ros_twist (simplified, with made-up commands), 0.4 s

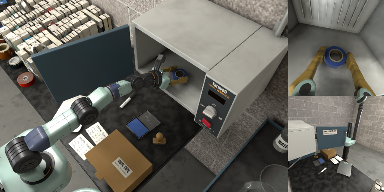R 685 -78 1063, 91 -18 -37, -20 -98 0, 57. Camera 143 -479 1795, 39 46 -80, 73 -69 -3

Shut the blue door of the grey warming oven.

twist: {linear: {x: -0.001, y: 0.000, z: 0.001}, angular: {x: 0.00, y: 0.02, z: 0.01}}
gripper: {position: 0.078}
